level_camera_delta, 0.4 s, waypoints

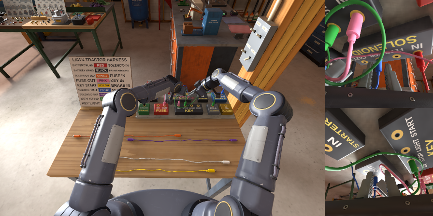R 178 617 649, -51 81 28, -48 0 -88, 22. L 115 622 679, 32 76 56, -86 0 50, 22. Base. Head 0 49. Camera 693, 0 75 66, 100 0 0

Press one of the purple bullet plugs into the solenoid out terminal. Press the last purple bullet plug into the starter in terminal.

R541426455494490476500 L456430432487521525500 B500500500 E499500
